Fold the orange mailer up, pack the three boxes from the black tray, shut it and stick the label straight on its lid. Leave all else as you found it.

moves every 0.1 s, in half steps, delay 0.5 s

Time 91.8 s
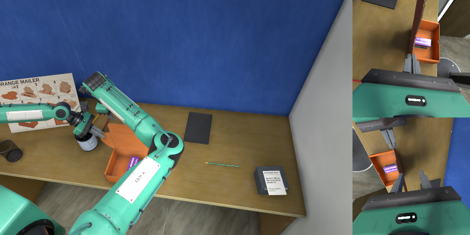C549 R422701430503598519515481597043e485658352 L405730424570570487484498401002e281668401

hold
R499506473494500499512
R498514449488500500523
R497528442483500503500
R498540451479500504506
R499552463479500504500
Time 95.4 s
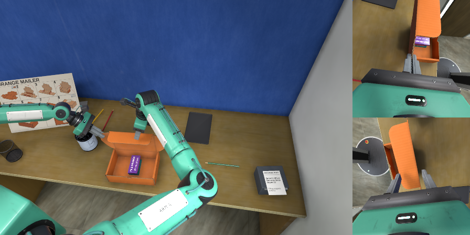C549 R451712413464593506516500599058e509674325 L405730423570571488484499401002e280668401

R544544497504500521500
R520534500
R508516500501500504500
hold
hold
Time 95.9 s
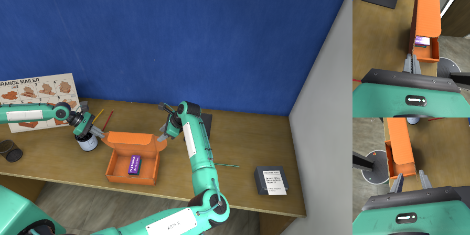C549 R475718411438578510516500599044e515678312 L405730423570571488484499401002e280668401

hold
hold
hold
R498500498
hold
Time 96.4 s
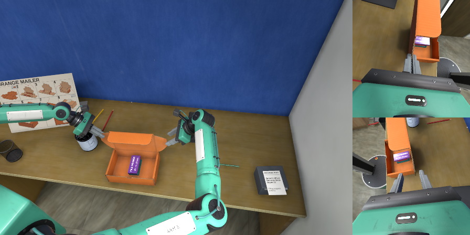C549 R481725411430571511516500599044e514682311 L405730423570571488484499401002e281668401

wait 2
R483510505500498500496
R467524510500496500492
R460532514500496502500
R465530513500496502464
R478518506500498500500
R492506500
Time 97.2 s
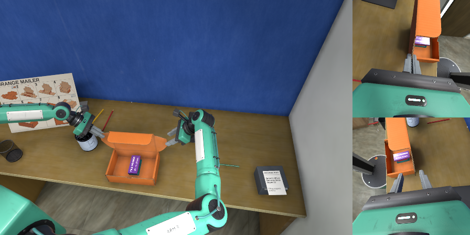C549 R481725411431571511516500599044e514682311 L405730423570571488484499401002e281668401

R498500498
R499500496500504500500 L499500496500496500500
R496502491502518498500 L498500489502482500500
R493502484504534499500 L495500483504466499500
R490502478506544499500e529522424 L495500476506456499500
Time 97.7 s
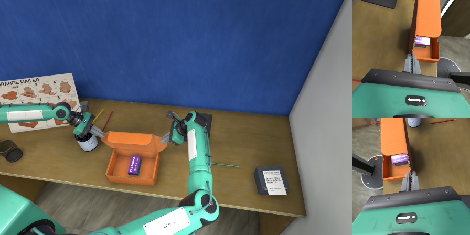C549 R473732414429570509513500599003e509685316 L405730423570571488484499401002e281668401

R490504478506546501500e528518424 L495500475504454499500
R490504480504546501500 L499500475505454497500
R491504482504546501500 L502500478505454497500
R489506482504546501500 L506500481503454496500
R489506482504546503500 L510500482503454496500
